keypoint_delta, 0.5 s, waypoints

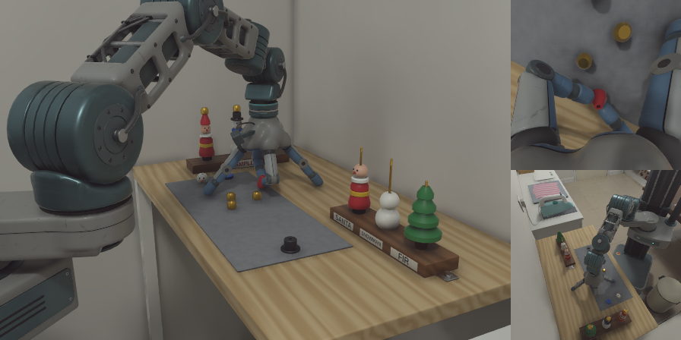R 12 365 1031, 0 100 0, -21 0 98, 15, tips 0 -16 127, 120 0 142, 0 17 127, -118 0 144. Camera 370, -1 30 95, 100 2 0

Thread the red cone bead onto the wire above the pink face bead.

R537439461495500515505500487t500505495i487500509m500490491r513500509
